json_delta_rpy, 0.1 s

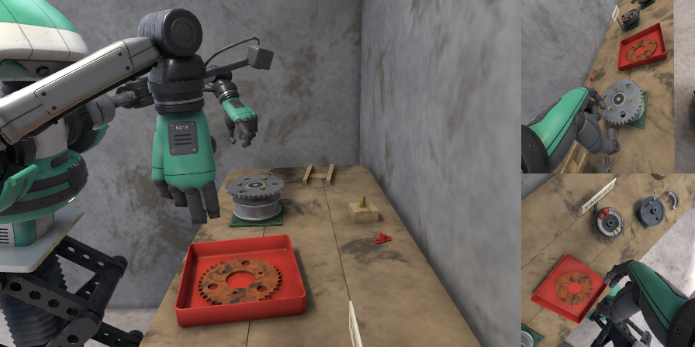R 449 -311 1059, 0 65 -76, -1 -76 -65, 39, tips 16 19 124, 24 74 125, 6 73 125, -10 40 66, -22 39 60. L 509 192 998, 0 1 -100, -50 86 0, 26, tips 16 -19 106, 16 -75 107, 7 -44 74, -10 -40 66, -22 -39 59. Base. Camera 496 -802 1249, 6 95 -32, 99 -9 -7

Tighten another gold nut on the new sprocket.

{"left": {"position": {"x": -7.0, "y": 6.1, "z": 5.1}, "rotation": {"roll": 0.2, "pitch": -0.1, "yaw": 9.8}}}
